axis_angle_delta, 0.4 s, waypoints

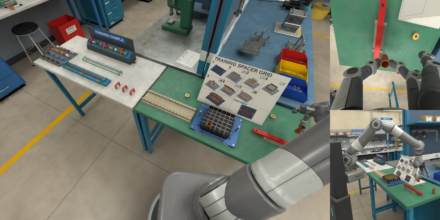R 447 -489 145, 3 -1 -100, 96 -28 3, 18, tips 0 -22 175, 30 97 175, 0 19 178, -30 97 175. Base. Camera 13 163 816, 58 5 -81, 9 -100 0

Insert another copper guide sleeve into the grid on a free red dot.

position: 1.6 9.8 0.0; rotation: 0.02 0.05 -1.00 24.2; gripper: 0.3; thumb: 0.0 1.0 -0.4; index: 0.0 -0.2 0.1; middle: 0.0 -1.7 -0.6; ring: 0.0 -0.3 0.1
base: 0.0 0.0 0.0
